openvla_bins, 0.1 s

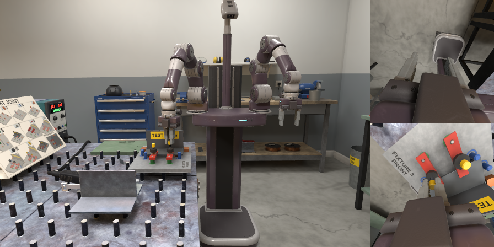R -75 86 1205, 1 98 20, -93 -6 37, 16. L 516 -2 1249, 1 98 20, -100 0 6, 65. Base. Camera 481, -2 -98 -19

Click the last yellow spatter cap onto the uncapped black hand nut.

128 130 128 128 128 128 22 128 128 128 128 128 128 176 128 128 128
